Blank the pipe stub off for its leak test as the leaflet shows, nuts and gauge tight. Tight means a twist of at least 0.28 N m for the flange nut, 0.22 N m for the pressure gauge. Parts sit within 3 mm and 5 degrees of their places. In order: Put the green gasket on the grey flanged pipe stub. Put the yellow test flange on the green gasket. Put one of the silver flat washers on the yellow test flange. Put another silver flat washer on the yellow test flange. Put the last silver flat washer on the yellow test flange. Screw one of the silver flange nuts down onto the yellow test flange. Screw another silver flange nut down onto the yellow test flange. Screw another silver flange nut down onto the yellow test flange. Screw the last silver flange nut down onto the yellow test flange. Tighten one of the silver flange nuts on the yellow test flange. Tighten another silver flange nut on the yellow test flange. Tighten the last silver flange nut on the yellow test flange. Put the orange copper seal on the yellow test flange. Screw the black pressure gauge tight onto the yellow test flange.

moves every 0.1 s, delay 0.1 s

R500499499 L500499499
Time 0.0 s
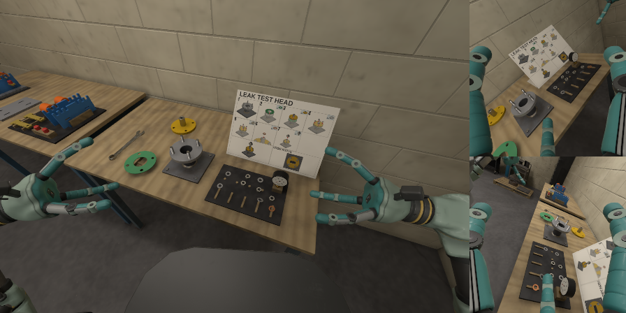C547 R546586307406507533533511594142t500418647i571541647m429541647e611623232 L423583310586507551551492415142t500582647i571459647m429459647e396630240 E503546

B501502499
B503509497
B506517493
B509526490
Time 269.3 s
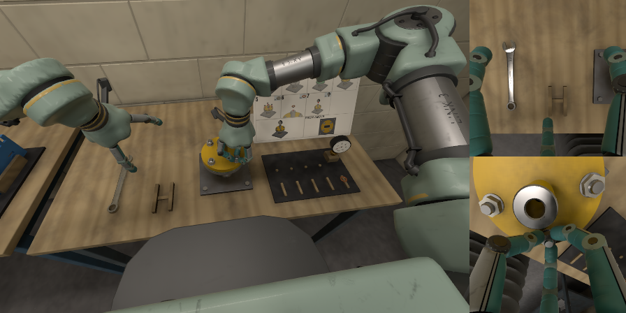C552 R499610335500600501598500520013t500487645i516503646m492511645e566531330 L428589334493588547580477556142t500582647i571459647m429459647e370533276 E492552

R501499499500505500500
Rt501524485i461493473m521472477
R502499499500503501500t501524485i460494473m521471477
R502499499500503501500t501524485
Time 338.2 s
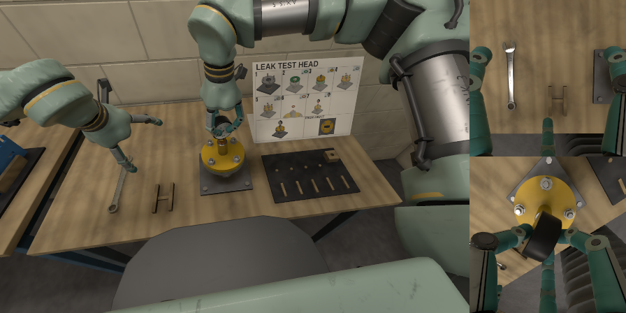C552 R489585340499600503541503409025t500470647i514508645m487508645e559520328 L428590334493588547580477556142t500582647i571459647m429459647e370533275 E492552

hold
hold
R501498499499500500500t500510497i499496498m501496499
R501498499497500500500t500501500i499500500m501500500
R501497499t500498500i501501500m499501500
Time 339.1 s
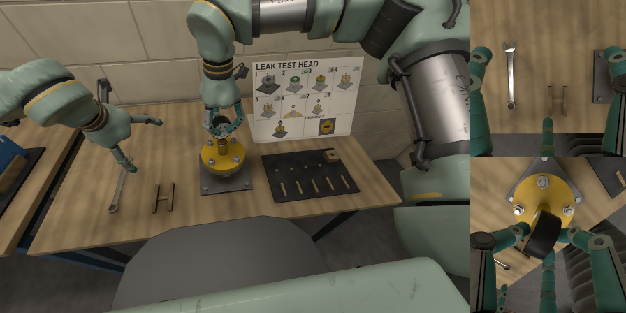C552 R489584340499600501540501408036t500464647i519511645m482511645e559519328 L428590334493588547580477556142t500582647i571459647m429459647e370533276 E492552

Rt500480499i524514501m475514501
R502498499t500479500i524513501m476513501
R503499497t500488499i516509500
R504498496t500498500i509505500m491505500
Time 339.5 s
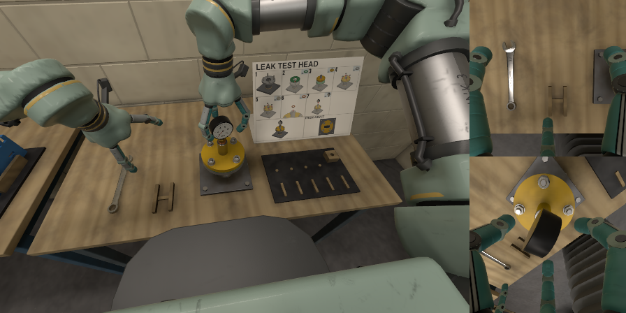C552 R489583340499600501540501408092t500442647i545526647m455526647e559519327 L428590334493588547580477556142t500582647i571459647m429459647e370533276 E492552

R504499495t500502500
R505498496
R507499496
R510499497
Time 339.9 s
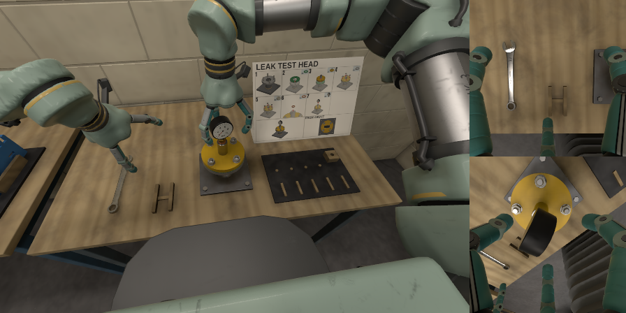C552 R491583339499600501540501408096t500444647i549528647m452528647e560519327 L428590334493588547580477556142t500582647i571459647m429459647e370533276 E492552

R513499497
R518499495
R523499491
R524499484
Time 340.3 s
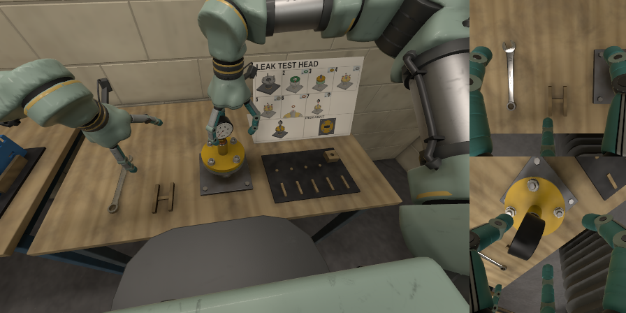C552 R496583338499600501540501408096t500444647i549528647m452528647e566519326 L428590334493588547580477556142t500582647i571459647m429459647e370533276 E492552

R522499476
R513499469
R503499466
R489499469t500502500
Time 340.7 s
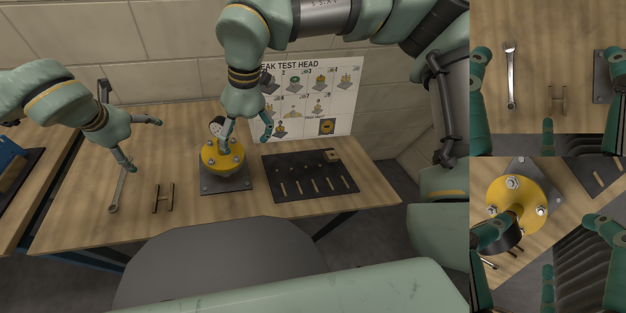C552 R501583330499600501540501408097t500442647i549528647m452528647e572519325 L428590334493588547580477556142t500582647i571459647m429459647e369533275 E492552

R478499475
R470500485t500502500
R467499497t500502500
R470499510
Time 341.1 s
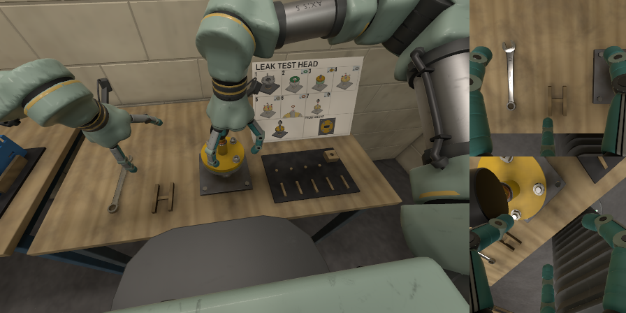C552 R492583322500600501540501408095t500446647i549528647m452528647e562518327 L428590334493588547580477556142t500582647i571459647m429459647e370533276 E492552

R477499521t500499500
R488500528
R499499532500500500500t500497500
R513499530t500496500
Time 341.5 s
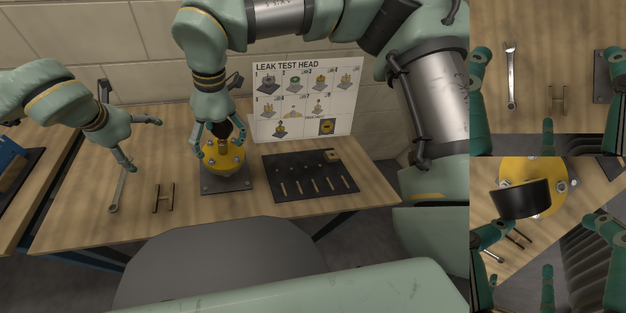C552 R486584331500600500540500408095t500446647i549528647m452528647e556519328 L428590334493588547580477556142t500582647i571459647m429459647e370533276 E492552

R523499524
R531499513t500497500
R534499502
R532499488
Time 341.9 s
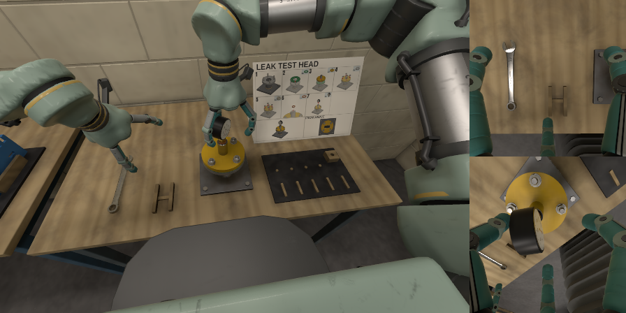C552 R495584338500600500540500408098t500441647i549528647m452528647e565519327 L428590334493588547580477556142t500582647i571459647m429459647e370533276 E492552

R527499478
R516499470t500502500
R504499467
R490499468t500503500
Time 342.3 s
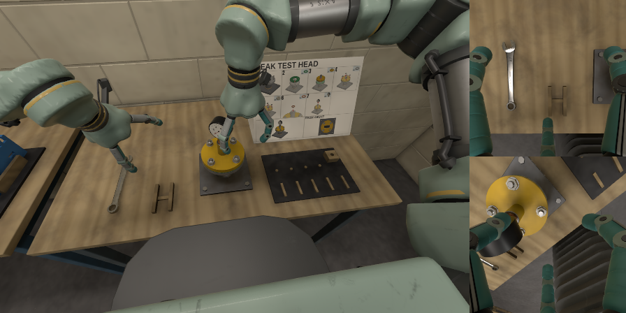C552 R501584329500600501540501408098t500441647i549528647m452528647e571519325 L428589334493588547580477556142t500582647i571459647m429459647e369533275 E492552

R480499473t500503500
R472499483t500503500
R468499494t500503500
R469499508
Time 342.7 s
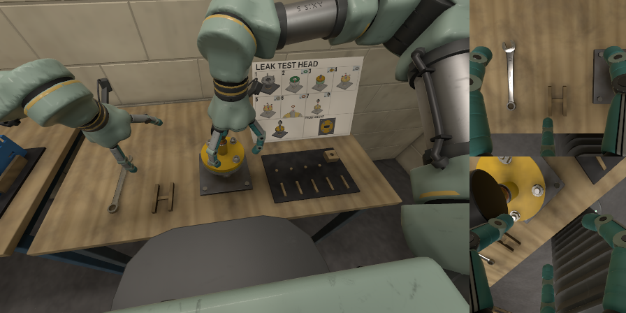C552 R493584322500600501540501408095t500445647i549528647m452528647e562518327 L428590334493588547580477556142t500582647i571459647m429459647e369533276 E492552

R474499519t500499500
R486499528
R497499532t500497500
R511500530t500496500
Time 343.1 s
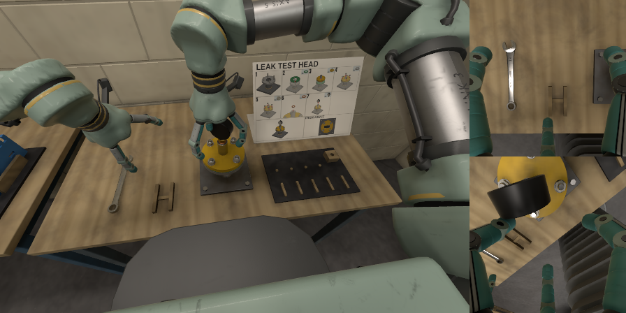C552 R486584331500600500540500408095t500446647i549528647m452528647e556519328 L428590334493588547580477556142t500582647i571459647m429459647e370533276 E492552

R521500525
R530499515t500497500
R534499504
R533499491
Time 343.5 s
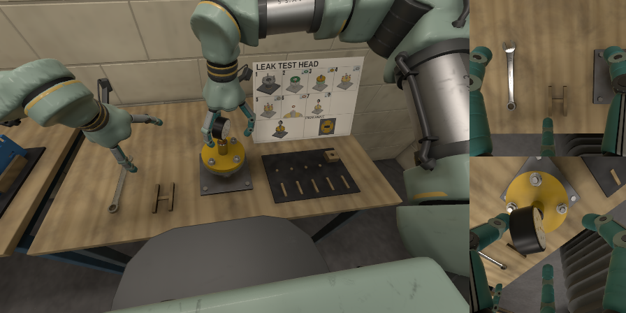C552 R494584338500600500540500408097t500442647i549528647m452528647e564519327 L428590334493588547580477556142t500582647i571459647m429459647e370533276 E492552

R528499480
R517498471
R506498466t500502500
R493499467t500503500
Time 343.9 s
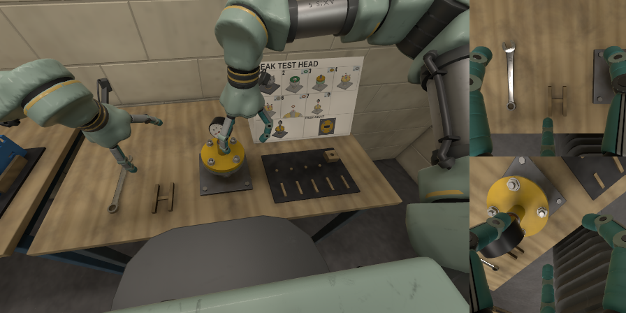C552 R501584329500600501540501408098t500441647i549528647m452528647e571519325 L428590334493588547580477556142t500582647i571459647m429459647e369533275 E492552

R482499472
R472499482t500503500
R468499493t500502500
R469499506
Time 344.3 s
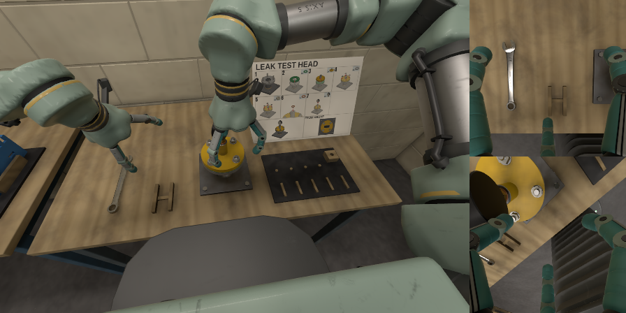C552 R493584322500600501540501408095t500445647i549528647m452528647e563518327 L428590334493588547580477556142t500582647i571459647m429459647e369533276 E492552

R474500515
R484500514
Rt500498500
Rt500497500
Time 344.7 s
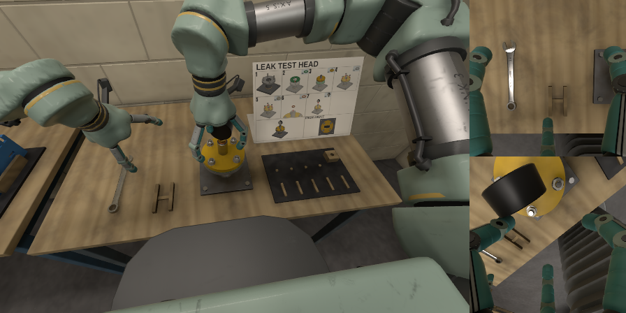C552 R486584327500600500540500408095t500446647i549528647m452528647e556519328 L428590334493588547580477556142t500582647i571459647m429459647e370533276 E492552

hold
Rt500497500
R501498502
R501498512t500497500
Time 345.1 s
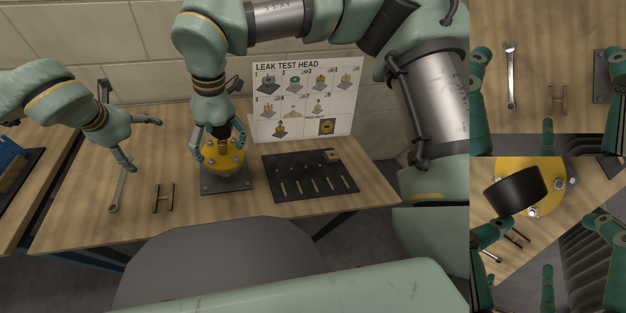C552 R486584327500600500540500408096t500445647i549528647m452528647e556519328 L428590334493588547580477556142t500582647i571459647m429459647e370533276 E492552

R502498524500500500500
R511499530500498500500
R521499528500495500500
R533499519500491500500
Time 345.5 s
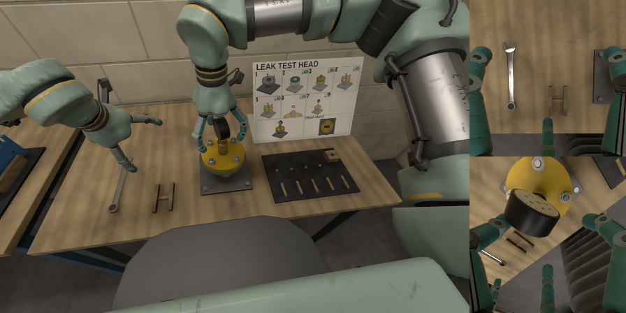C552 R488584335500600500542500409097t500443647i549528647m452528647e557519328 L428590334493588547580476556142t500582647i571459647m429459647e370533276 E492552

R539499509500488500500
R539499495500487500500
R534499485501487500500
R524499476501487500500
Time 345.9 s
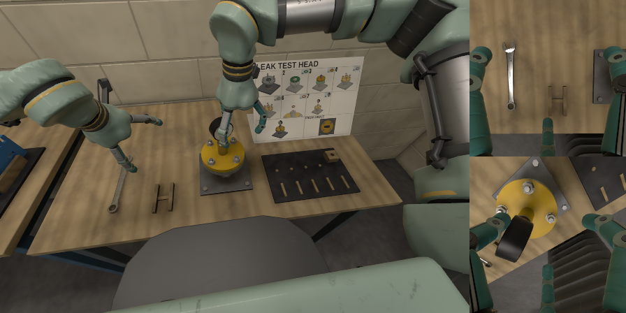C552 R502584337500600500556500417098t500440647i549528647m452528647e571519325 L428590334493588547580477556142t500582647i571459647m429459647e369533275 E492552

R514499471500486500500t500503500
R500499471499486500500
R489499475499486500500t500504500
R479499485500486500500
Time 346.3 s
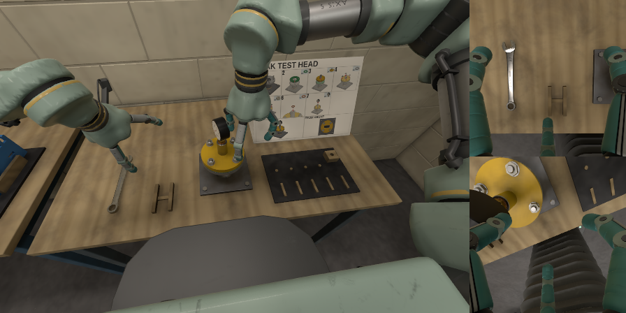C552 R504584329500600500568500427097t500442647i549528647m452528647e574518324 L428589334493588547580477556142t500582647i571459647m429459647e369533276 E492552

R473499495500486500500
R472499509500486500500
R476499520500486500500
R486500531500486500500
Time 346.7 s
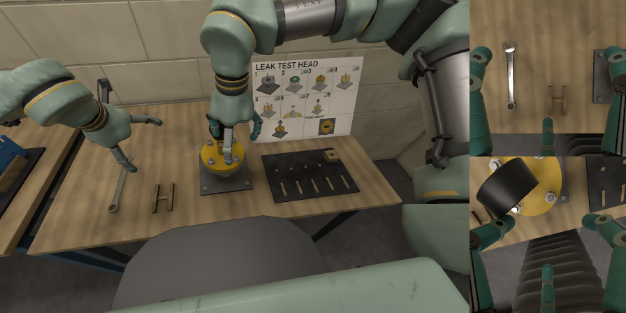C552 R494584329500600500581500442095t500446647i549528647m452528647e564517327 L428590334493588547580477556142t500582647i571459647m429459647e370533276 E492552

R496499537500487500500t500497500
R509499537501487500500
R519499534501487501500
R523499524501489501500t500498500
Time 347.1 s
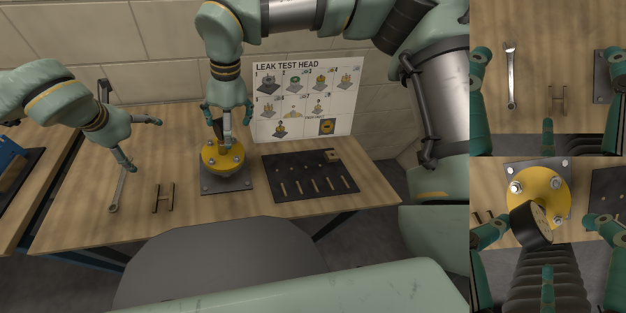C552 R495584342500600500590500457097t500443647i549528647m452528647e563518327 L428590334493588547580477556142t500582647i571459647m429459647e370533276 E492552

R521499514500492500500
R513498505t500501500
hold
R502499499
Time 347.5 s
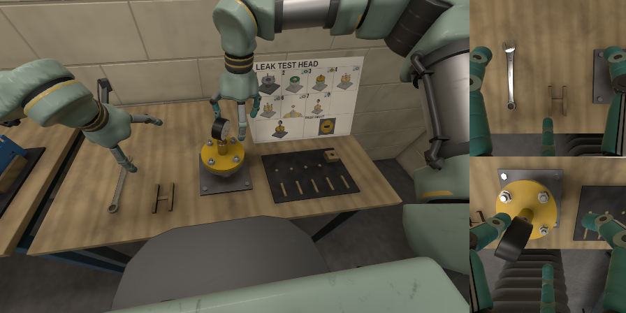C552 R500584346500600500593500464098t500441647i549528647m452528647e567518326 L428590334493588547580477556142t500582647i571459647m429459647e369533276 E492552

Rt500503500
hold
Rt500503500
Rt500503500
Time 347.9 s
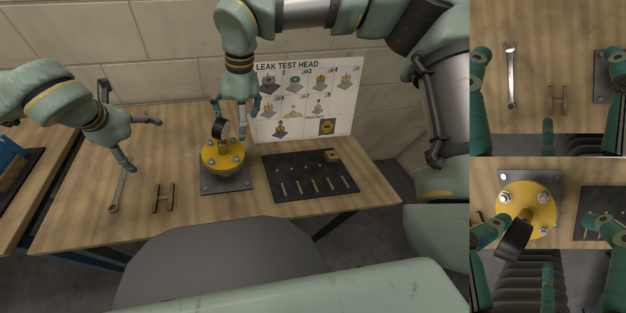C552 R500584346500600500593500463097t500442646i549528647m452528647e567518326 L428590334493588547580477556142t500582647i571459647m429459647e370533276 E492552

R502499498t500503500
Rt500503500
Rt500503500
hold
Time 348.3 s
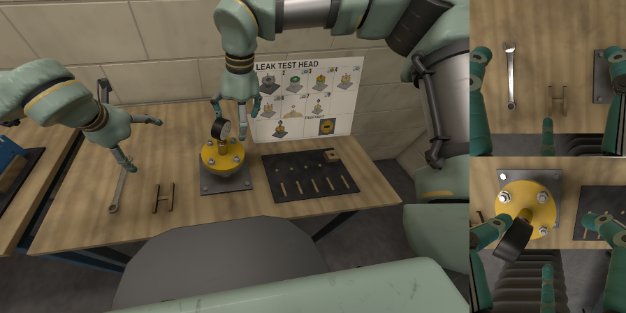C552 R500585346500600500593500463097t500443646i549528647m452528647e567518326 L428590334493588547580477556142t500582647i571459647m429459647e370533275 E492552

Rt500503500
hold
Rt500503500
R498500497500501500500t500501500i493496500m507496500
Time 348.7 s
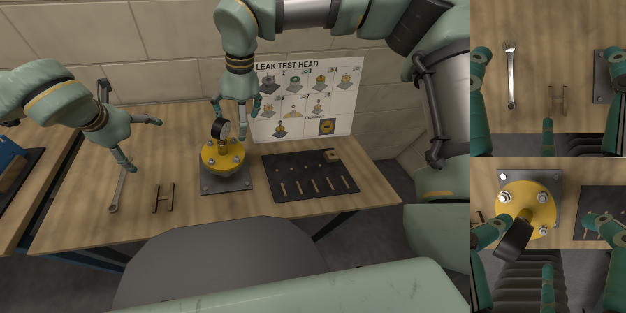C552 R500585346500600500593500463096t500443646i549528647m452528647e567518326 L428590334493588547580477556142t500582647i571459647m429459647e370533275 E492552

R490502495500504500500t500503500i497499500m503498500
R483503493500506501500t500507500i492496500m507496500
R478504493501507501500t500514499i486492498m513492498
R478504493501507500500t500516499i482490497m518490497
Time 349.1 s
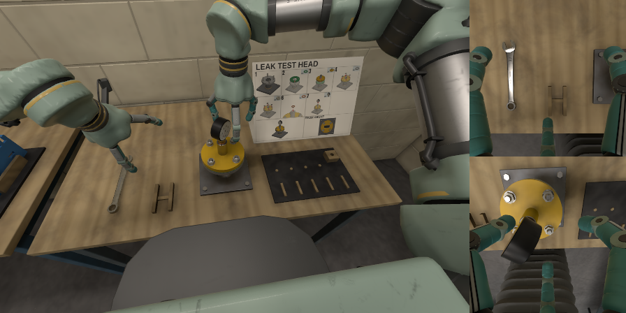C552 R495586345500600500590500457078t500451646i540523646m460523646e563519327 L428590334493588547580477556142t500582647i571459647m429459647e370533276 E492552

R480504493500507500500t500503500i501500500m500499500
R485502494500505500500t500497501i507504501m494504501
hold
hold
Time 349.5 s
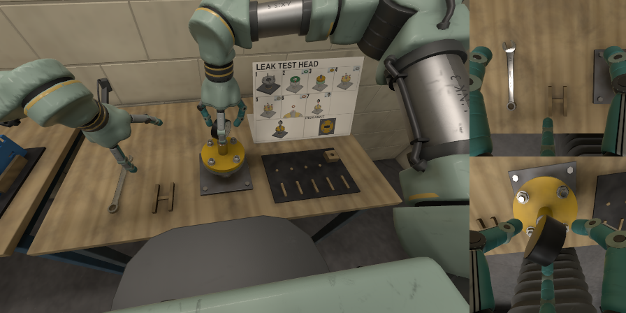C552 R489587343500600500588500452072t500455646i538522646m462522646e558520328 L428590334493588547580477556142t500582647i571459647m429459647e370533276 E492552

hold
hold
hold
Rt500505500i496497500m504497500
hold
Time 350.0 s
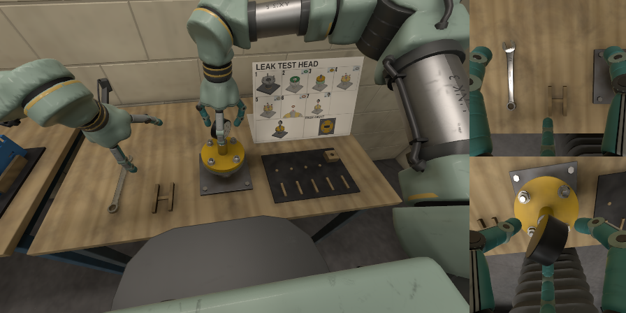C552 R489587343500600500587500452076t500454647i540523646m461523646e557520328 L428590334493588547580477556142t500582647i571459647m429459647e370533276 E492552

R501499499t500505500i496498500
Rt500505500i496498500m504498500
Rt500505500i496498500m504498500
Rt500505500i496498500m504498500
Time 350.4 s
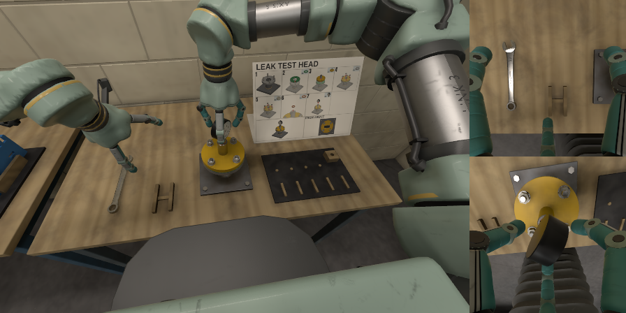C552 R489587343500600500587500452064t500461647i535520646m465520646e557520328 L428590334493588547580477556142t500582647i571459647m429459647e370533276 E492552

Rt500505500i496498500m504498500
Rt500505500i496498500m504498500
Rt500505500i496498500m504498500
Rt500505500i501500500m504497500
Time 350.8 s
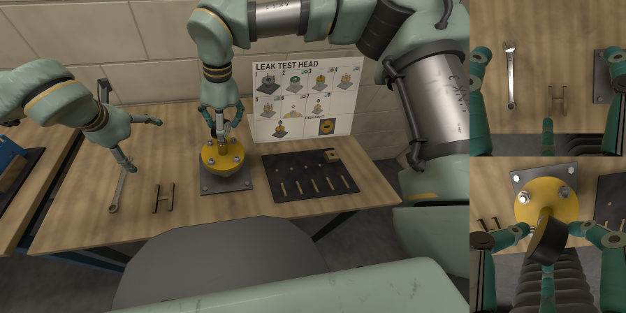C552 R489587343500600500587500452053t500468647i531519646m470518646e557520328 L428590334493588547580477556142t500582647i571459647m429459647e370533276 E492552

Rt500505500m504497500
Rt500505500m499500500
Rt500505500
Rt500505500
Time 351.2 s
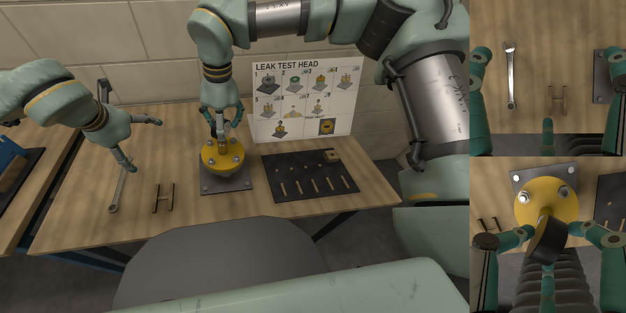C552 R489587343500600500588500452049t500474647i532519647m471517647e557520328 L428590334493588547580477556142t500582647i571459647m429459647e370533276 E492552

Rt500505500
Rt500501500i499499500m501499500
Rt500508496i488493497m512492496
Rt500516492i478487492m522486491
Rt500521489i474484488m526483487
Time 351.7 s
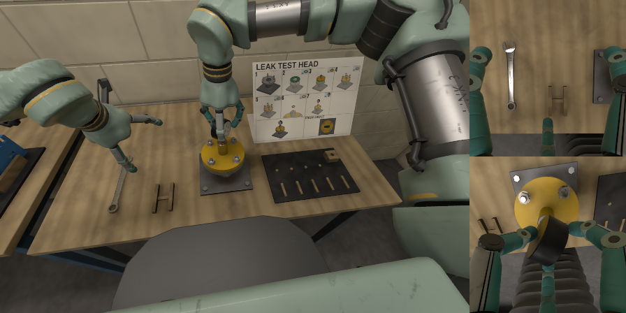C552 R488587343500600500588500452045t500477647i530518646m472517646e557520328 L428590334493588547580477556142t500582647i571459647m429459647e370533276 E492552

Rt500521489i482485491m519484490
Rt500524488i488484493m514483491
Rt500523489i491484494m511482492
Ri492483494
Ri492482494m510481492
hold
Ri493482494m509480492
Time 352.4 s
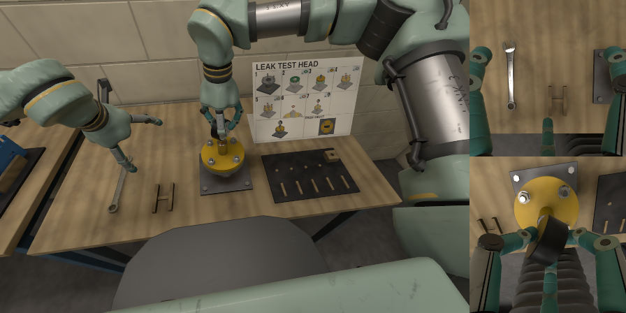C552 R489587343500600500587500452030t500477646i518515644m483515644e557520328 L428590334493588547580477556142t500582647i571459647m429459647e369533276 E492552

hold
Rt500524488i494482494m508480492
hold
Ri496481495m507479493
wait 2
R500499500500504500500i497481494m506479492
R500499500500510500500t500525487i498481494m505479492
R500499500500516500500
R500499500500519500500i499480495m504478493
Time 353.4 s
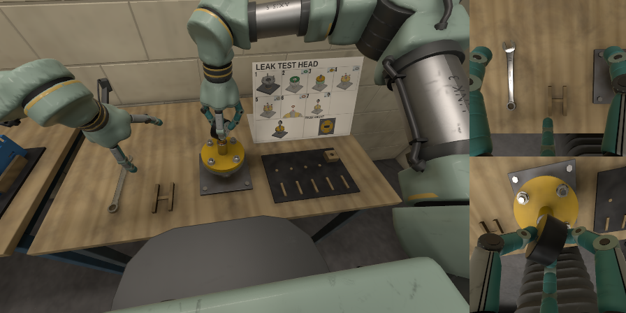C552 R489587343500600500582500443030t500477647i519515644m483515644e557520328 L428590334493588547580477556142t500582647i571459647m429459647e369533276 E492552

R500499500500520500500
R500499500500520500500
R500499500500520500500
R500499500500520500500
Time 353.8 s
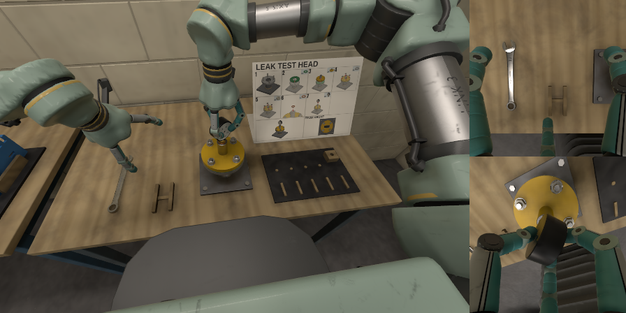C552 R488587343500600500566500425030t500477647i519514644m483515644e557521329 L428590334493588547580477556142t500582647i571459647m429459647e370533276 E492552

R500499500500519500500
R500499501500519500500
R501499501500520500500
R501499501500520500500
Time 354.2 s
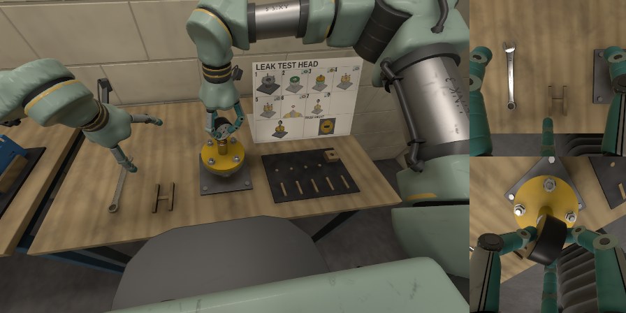C552 R488587342500600500546500411030t500477647i519514644m483515644e557521329 L428590334493588547580477556142t500582647i571459647m429459647e370533276 E492552

R501499501500520501500
R501499501500520500500
R501499501500520500500
R501499501500520500500t500526486i497483495
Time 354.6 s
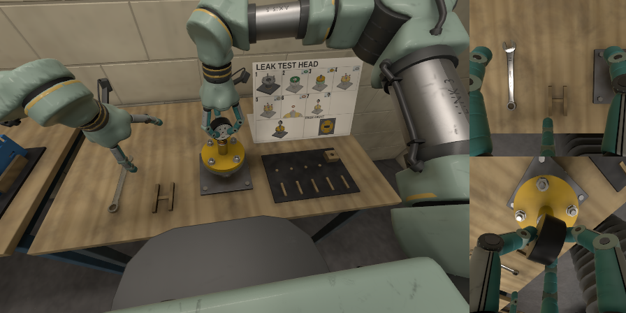C552 R488587342500600500524500403030t500477647i520513644m484515644e557522329 L428590334493588547580477556142t500582647i571459647m429459647e370533276 E492552

R502499501500521500500
R502499501500521500500
R502499501500517500500
R503499501500511500500
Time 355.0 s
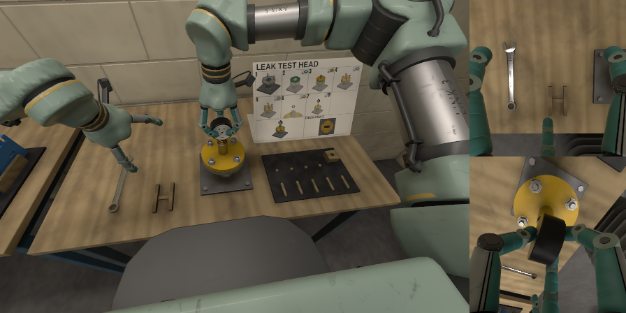C552 R488587342500600500501500400030t500477647i522512644m486517644e557523329 L428590334493588547580477556142t500582647i571459647m429459647e370533276 E492552

Ri495485495m500475494
hold
hold
R502499499500500500500
hold
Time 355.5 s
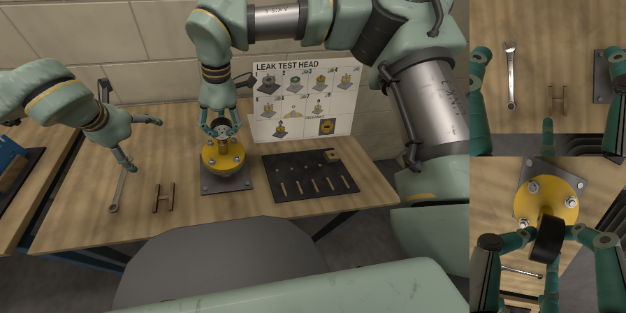C552 R488587342500600500498500400030t500477647i522511644m487517644e557523329 L428590334493588547580477556142t500582647i571459647m429459647e370533276 E492552

hold
Rt500527486i494486495m498476494
R501499499500500500500
hold
hold
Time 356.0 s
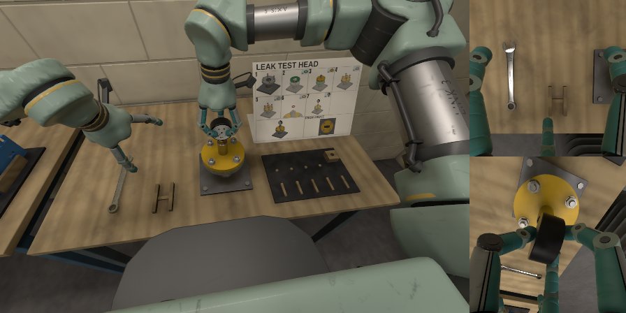C552 R487587342500600500500500400030t500476647i522511644m487516644e557523329 L428590334493588547580477556142t500582647i571459647m429459647e370533276 E492552

hold
R503499500500500500500t500520491i495491497m501486497
R504499502500498500500t500506498i499497499m500496499
R504499502500494500500t500499500i501500500m499500500
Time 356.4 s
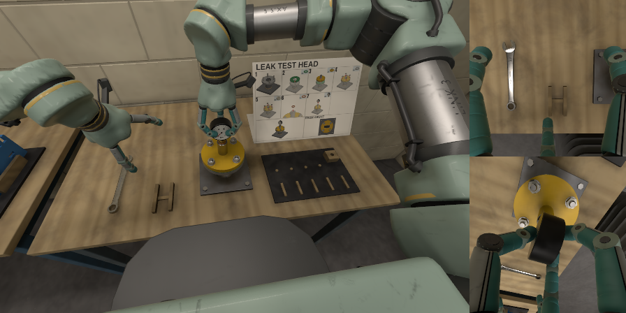C552 R488587342500600500501500400031t500476647i522512644m487517644e557523329 L428590334493588547580477556142t500582647i571459647m429459647e370533276 E492552

R504499501500492500500t500497500i502500500m498500500
R503499501500491500500t500496500i504500500m497500500
R503499500500492500500t500495500i506500500m495501500
R502499500500494500500t500487500i516506501m484505501
